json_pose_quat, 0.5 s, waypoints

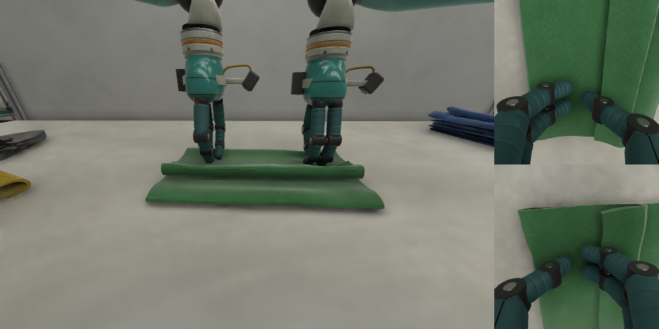R 478 -116 827, -6 -1 -100, -100 4 6, 8, tips 0 -13 145, 12 12 146, -12 12 146. L 483 65 831, -6 0 -100, -100 4 6, 8, tips 0 13 146, 12 -12 147, -12 -12 147. Base. Head 0 25. Camera 188 0 945, 91 0 -42, 0 -100 0
{"right": {"position": [0.478, -0.116, 0.827], "rotation": [0.025, 0.694, -0.719, -0.018], "gripper": 0.008, "thumb": [0.000, -0.013, 0.145], "index": [0.012, 0.012, 0.146], "middle": [-0.012, 0.012, 0.146]}, "left": {"position": [0.483, 0.065, 0.831], "rotation": [0.023, 0.691, -0.722, -0.023], "gripper": 0.008, "thumb": [0.000, 0.013, 0.146], "index": [0.012, -0.012, 0.147], "middle": [-0.012, -0.012, 0.147]}, "base": [0.000, 0.000, 0.000], "head": [0.001, 0.435]}

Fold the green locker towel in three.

{"right": {"position": [0.478, -0.116, 0.824], "rotation": [0.020, 0.694, -0.719, -0.014]}, "left": {"position": [0.483, 0.065, 0.828], "rotation": [0.019, 0.692, -0.722, -0.019], "middle": [-0.012, -0.011, 0.146]}, "base": [-0.001, 0.000, 0.000], "head": [0.001, 0.434]}
